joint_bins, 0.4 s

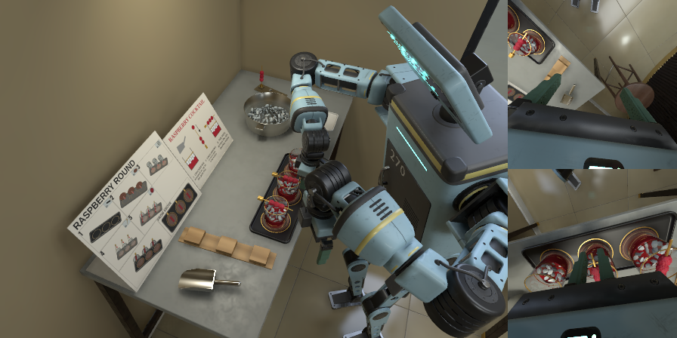R joints 100 45 -103 131 -103 83 -58, 330 -176 963, 4 -4 -100, 57 82 -1, 20. L joints 124 39 -93 102 109 -97 63, 439 177 1188, 0 0 -100, 1 100 0, 110. Torso joints 500. Base. Camera 688 632 1970, -14 -66 -74, -98 20 1

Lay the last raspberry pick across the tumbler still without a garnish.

139 127 138 133 145 137 126 45 128 128 128 128 128 128 128 254 128 128 128 128
